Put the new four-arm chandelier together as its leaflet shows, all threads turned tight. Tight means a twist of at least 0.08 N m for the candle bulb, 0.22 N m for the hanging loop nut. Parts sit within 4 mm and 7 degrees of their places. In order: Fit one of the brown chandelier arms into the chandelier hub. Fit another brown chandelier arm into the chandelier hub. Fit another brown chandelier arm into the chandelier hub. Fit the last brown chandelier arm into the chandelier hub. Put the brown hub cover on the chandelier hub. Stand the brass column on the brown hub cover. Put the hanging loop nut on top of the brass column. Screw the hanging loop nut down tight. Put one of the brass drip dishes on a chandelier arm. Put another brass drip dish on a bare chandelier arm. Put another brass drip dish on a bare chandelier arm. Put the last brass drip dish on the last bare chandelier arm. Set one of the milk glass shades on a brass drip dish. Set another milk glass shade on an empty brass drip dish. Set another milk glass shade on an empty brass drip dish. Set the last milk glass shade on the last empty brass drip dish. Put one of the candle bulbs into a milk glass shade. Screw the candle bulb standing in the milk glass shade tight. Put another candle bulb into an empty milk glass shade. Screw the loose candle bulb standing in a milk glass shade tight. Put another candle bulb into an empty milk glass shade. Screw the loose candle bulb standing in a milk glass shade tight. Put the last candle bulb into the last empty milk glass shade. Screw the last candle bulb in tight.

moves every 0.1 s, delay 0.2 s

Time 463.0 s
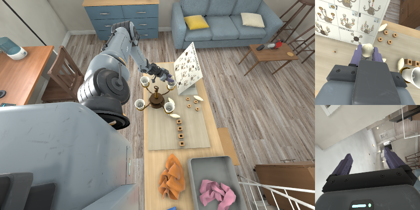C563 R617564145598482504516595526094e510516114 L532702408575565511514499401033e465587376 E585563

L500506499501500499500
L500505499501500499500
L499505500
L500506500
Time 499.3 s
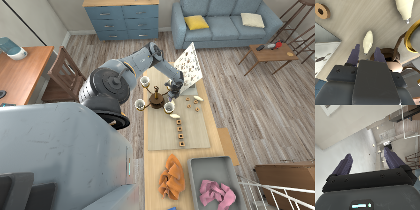C563 R617564145598482504516595526094e510517114 L533737379499600502420500440045e491605366 E585563

L500526501
L500519500
L500510500
hold
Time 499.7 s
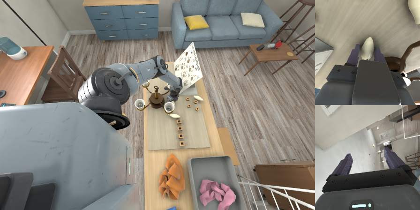C563 R617564145598482504516595526094e510516114 L533749378499600501420499440045e497616357 E585563

hold
hold
L501500500500500500496
hold
L500500500500500500496
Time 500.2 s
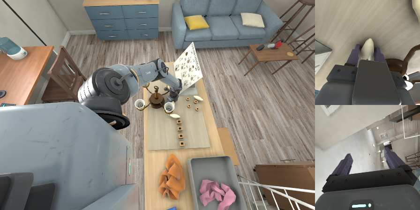C563 R617564145598482504516595526094e510516114 L533751378499600501420500440045e498619355 E585563

hold
hold
L500500500500500500496
hold
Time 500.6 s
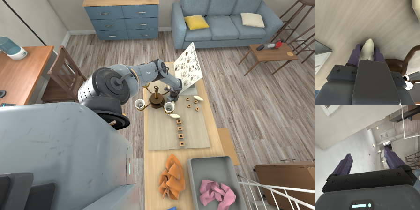C563 R617564145598482504516595526094e510516114 L533751379499600501420500440041e498619355 E585563

L500500500500500500496
hold
L500500500500500500496
hold
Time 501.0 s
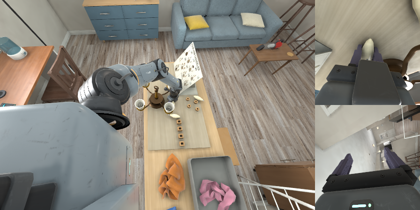C563 R617564145598482504516595526094e510516114 L533751379499600501420500440034e498619355 E585563

L500500500500500500496
L500497500500500500505
L500484500
L500468501
L500453502
L499443499
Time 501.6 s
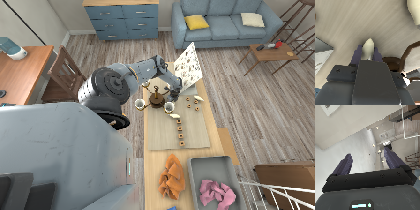C563 R617564145598482504516595526094e510516114 L533746378499600502420500440033e497616358 E585563

L497439493
L495441488500499499500
L495451485502495493500
L496463485504489487500
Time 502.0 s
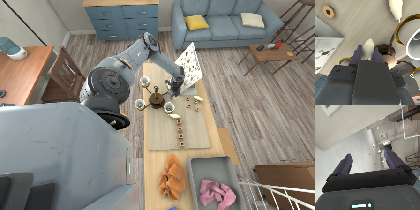C563 R617564145598482504516595526094e510516114 L533721377499600502420501440033e486597370 E585563

L498476488504484481500
L501484492504481477500
L502487494503481475500
L503488494502482474500
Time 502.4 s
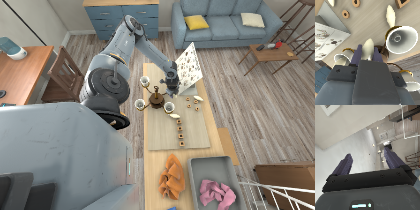C563 R617564145598482504516595526094e510516114 L531706371520597510435521427033e470583376 E585563

L502489495501482474500
L502489495499483473500
L501489495498484472500
L500489495497485472500
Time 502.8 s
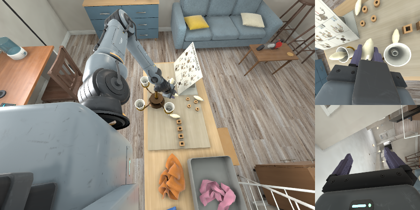C563 R617564145598482504516595526094e510516114 L533701369551583523470542414033e461578377 E585563

L500489495496487471500
L500490495495488470500e517542492
L499490493494490470500
L500489491494492471500e508550484
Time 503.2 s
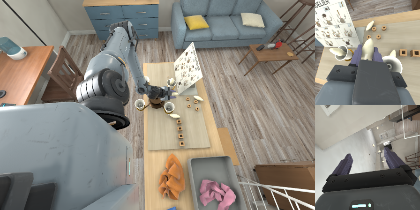C563 R617564145598482504516595526094e510516114 L533695366575558532508541409033e463587376 E585563

L497493491495494477500e491542485
L497497492496497484500e477531487
L498497494497498487500e471524487
L498496496497498488500e471521486
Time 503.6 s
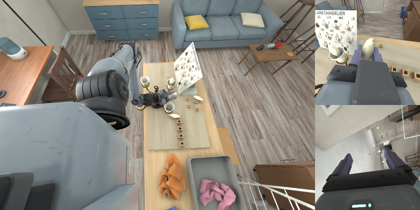C563 R617564145598482504516595526094e510516114 L533692363588530537530525408033e465605370 E585563

L497497495496498488500e472521484
L496498489495499483500e466531474
L493500482494499479500e460541461
L488510478495499485500e466539458
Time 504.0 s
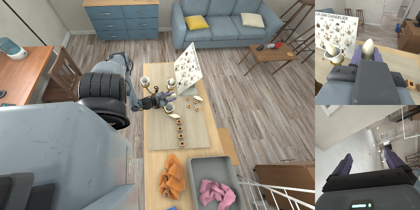C563 R617564145598482504516595526094e510517114 L532690360591515538537513408033e453615364 E585563

L489521478e477531462
L494525485500500499500e486525468
L497524492e492520473
L499516497e497512484
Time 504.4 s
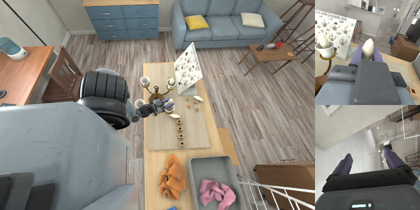C563 R617564145598482504516595526094e510516114 L528696351592501539539502408033e438630347 E585563

hold
L501500501500500500500
hold
hold
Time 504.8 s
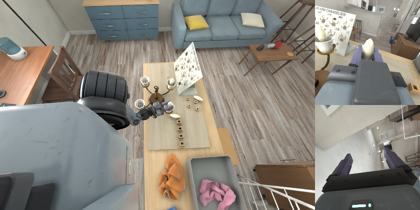C563 R617564145598482504516595526094e510517114 L527702350592501539539502408033e436636340 E585563

L500502500
L499504500
L499505500e497504494
L499506501e497504493
L500506501499500500500e499504494
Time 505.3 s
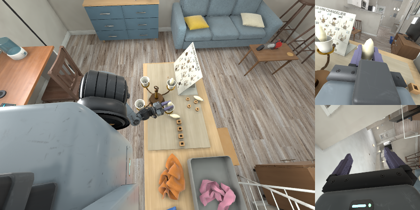C563 R617564145598482504516595526094e510517114 L527703350592500539539502408033e436636339 E585563

L501505500e500504494
L500505500e500504494
L499505500e500504495
L500503500
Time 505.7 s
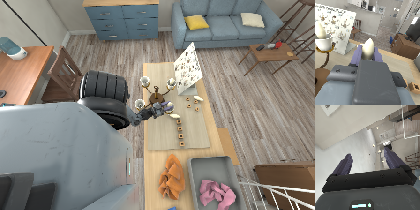C563 R618564145598482504516595526094e510516114 L527705350592500539539501408033e436638336 E585563

L500500500500500500500
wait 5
L500500500500500500519
hold
hold
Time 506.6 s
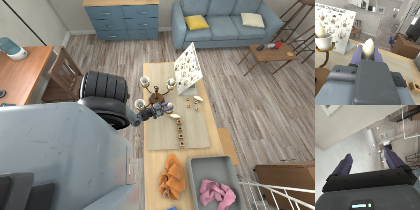C563 R617564145598482504516595526094e510516114 L527706350592500539539501408033e436639335 E585563

L500500501
hold
L500501501497500509500
L500503501491500521500
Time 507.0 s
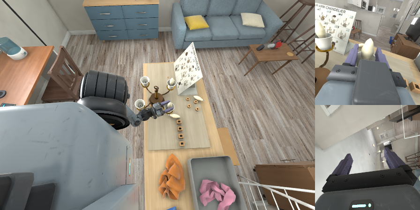C563 R617564145598482504516595526094e510516114 L527706350592500539539501408052e436639335 E585563

L499503502488500529500
L499504499487500532500
L499504497486498532500
L498504498485496531500
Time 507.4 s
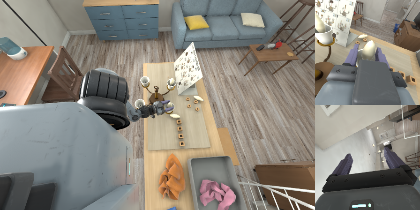C563 R617564145598482504516595526094e510516114 L527707351588529538539501408052e434626350 E585563

L497503498487494527500e532454534
L498501500489492521500
L499501500490491518500
L498502500491491517500
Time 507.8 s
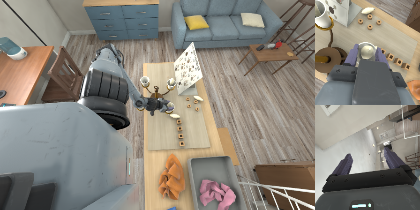C563 R618564145598482504516595526094e510516114 L526709350563571531544500410052e443605367 E585563

L499501501490488515500
L498501501489486514500
L498501501488485514500e510511498
L499502500487483515500
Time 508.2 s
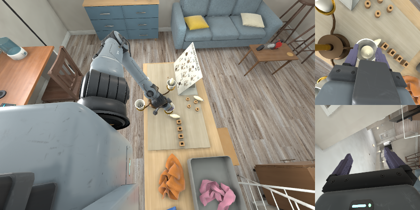C563 R617564145598482504516595526094e510517114 L525709349539588527556500417052e452596372 E585563

L499502500483478516500
L498501498478473517500
L498500497482479514500
L499500497492490507500
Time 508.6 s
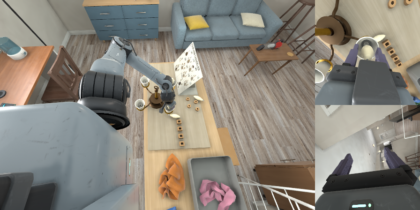C563 R617564145598482504516595526094e510516114 L524709350514598515575499434052e455604370 E585563

hold
hold
hold
hold
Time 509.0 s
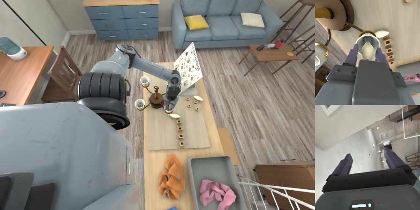C563 R617564145598482504516595526094e510516114 L523709349500600501586500449052e459609368 E585563

hold
L501501500
hold
L500501500
hold
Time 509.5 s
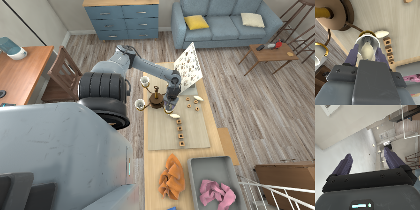C563 R617564145598482504516595526094e510516114 L523709349500600500586500450052e459610368 E585563

hold
L500500500500500500496
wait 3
L500500500500500500496
hold
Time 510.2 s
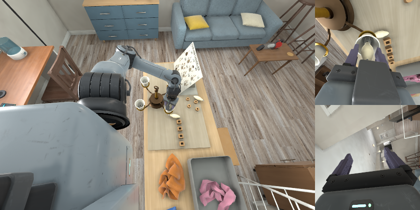C563 R617564145598482504516595526094e510516114 L523709349500600500586500450048e459610368 E585563

L500500500500500500496
hold
L500500500500500500496
hold
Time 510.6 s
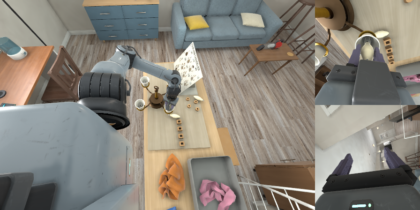C563 R617564145598482504516595526094e510516114 L523709349500600500586500450040e459610368 E585563

L500500500500500500496
hold
L500500500500500500496
hold
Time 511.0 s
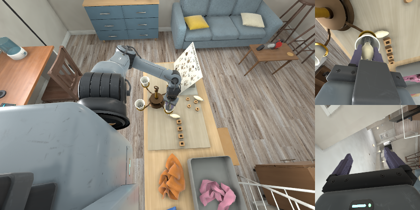C563 R617564145598482504516595526094e510516114 L523709349500600500586500450034e459610368 E585563

L500500500500507500500
L500500500499527500500
L500500500499545500500
L500500500500552500500
L500500500500553499500
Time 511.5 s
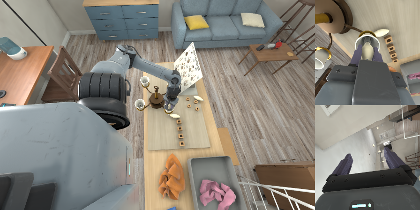C563 R617564145598482504516595526094e510516114 L523709349500600500576500435033e460609368 E585563

L500500500500553500500
L500500500500553500500
L500500500500553500500
L500500500500553500500
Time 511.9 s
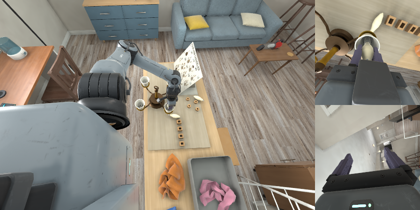C563 R617564145598482504516595526094e510516114 L523709349500600500505500400033e462605370 E585563

L500500500500553500500
L500500500500554500500
L500500500500554500500
L500500501500553499500
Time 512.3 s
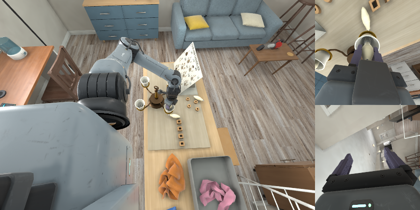C563 R617564145598482504516595526094e510516114 L523709349500600500431500427033e464603371 E585563

L500500501500553499500
L500500501500553499500
L500500501500553499500
L500500500500553499500
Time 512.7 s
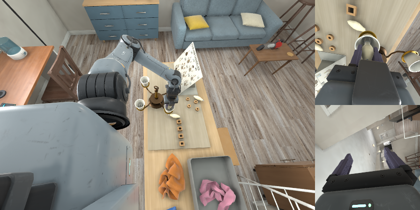C563 R617564145598482504516595526094e510516114 L523709349500600500400500501033e465601372 E585563

L500500501500553499500
L500500501500554499500
L500500501500553499500
L500500501500553499500
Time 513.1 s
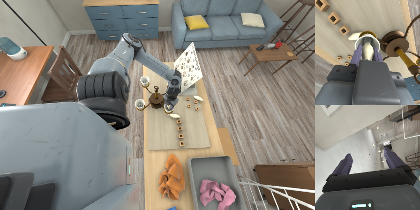C563 R617564145598482504516595526094e510516114 L523710349500600500432500573033e466599372 E585563

L500500501500553500500
L500500501500553500500
L500499501500553500500
L500499501500553500500
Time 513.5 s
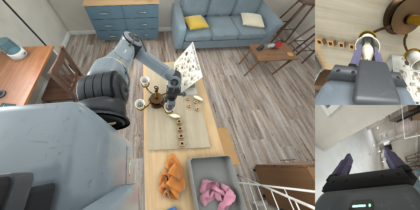C563 R617564145598482504516595526094e510516114 L523710349500600500507500600033e467598373 E585563

L500500501500554499500
L500499501500553499500
L500499501501553500500
L500500501501547500500
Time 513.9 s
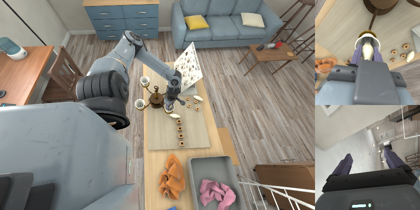C563 R618564145598482504516595526094e510516114 L523710349500600499577500564033e468597373 E585563

L500499501500527499500
hold
hold
hold
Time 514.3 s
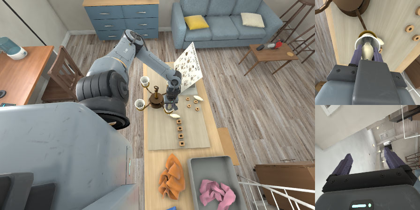C563 R617564145598482504516595526094e510516114 L523710349500600500600500505033e469596373 E585563

hold
hold
hold
hold
L500499500500500500512
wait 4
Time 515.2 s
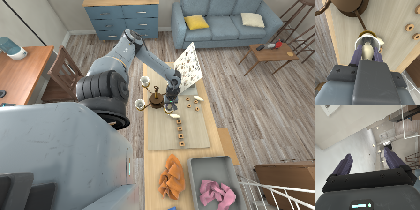C563 R617564145598482504516595526094e510516114 L523709349500600500600500505036e469596373 E585563

hold
L500500500500493500500
L500500500500471500500
L500500500500452500500
